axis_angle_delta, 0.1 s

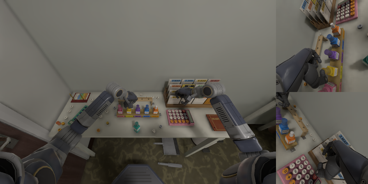R 518 -282 153, 0 0 -100, 91 42 0, 15, tips 18 25 107, 17 67 108, 7 44 74, -10 41 66, -21 39 60. L 512 55 110, -1 17 -99, -65 75 13, 13, tips 17 -28 103, 17 -68 108, 7 -43 74, -10 -41 66, -21 -39 59. Base. Head 0 48. Camera 109 -1 695, 67 0 -74, 0 -100 0

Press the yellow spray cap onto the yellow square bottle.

right position: 0.1 0.0 -0.1; rotation: -0.44 0.88 0.19 0.1; gripper: 1.5; thumb: 0.0 0.0 0.0; index: 0.0 0.0 0.0; middle: 0.0 0.0 -0.1; ring: 0.0 0.0 0.0; little: 0.0 0.0 -0.1
left position: -0.1 0.2 -1.5; rotation: 0.54 0.84 -0.05 1.5; gripper: 1.5; thumb: 0.1 0.3 0.5; index: 0.0 0.0 0.0; middle: 0.0 0.0 -0.1; ring: 0.0 0.0 0.0; little: 0.0 0.0 0.0
base: 0.0 0.0 0.0
head: -0.1 0.0
